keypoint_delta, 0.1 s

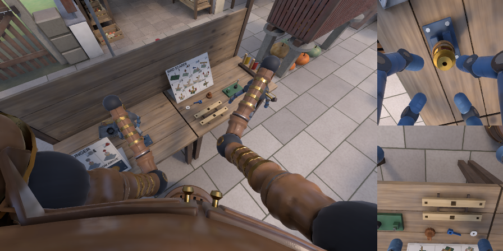R 372 726 564, 0 100 0, -99 0 15, 195, tips 0 -110 179, 109 0 179, 0 109 179, -109 0 179. L -355 827 425, 0 100 0, -88 0 48, 70, tips 0 44 179, 45 0 179, 0 -45 179, -45 0 179. Base. Camera 1057, 0 87 49, 100 0 0

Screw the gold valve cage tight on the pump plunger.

R500500500t500500500m500500500 L501496498495499501503500497t500500500i501500500m500500500r500500500 B500500500
